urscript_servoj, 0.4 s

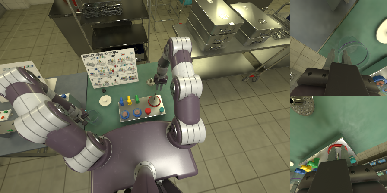R joints 6 56 8 90 5 40 16, 445 -212 126, -24 8 -97, -43 -90 3, 18. L joints 35 39 32 108 3 0 -8, 310 360 92, 0 0 -100, 49 -87 0, 26. Torso joints 842. Base. Camera 7 -12 879, 46 -9 -88, -20 -98 0
servoj([0.0980, 0.9796, 0.1386, 1.5743, 0.0955, 0.7010, 0.2725]) # right
rq_move(206) # right
servoj([0.6033, 0.6857, 0.5586, 1.8892, 0.0501, 0.0002, -0.1381]) # left
rq_move(184) # left
set_torso([0.842])
set_base([0.000, 0.000, 0.0000])

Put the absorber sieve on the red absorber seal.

servoj([0.0135, 1.1633, 0.0669, 1.2716, 0.0004, 0.6418, 0.1236]) # right
servoj([0.6019, 0.6999, 0.5349, 1.9039, 0.0531, -0.0041, -0.1397]) # left
set_base([0.000, 0.000, 0.0002])
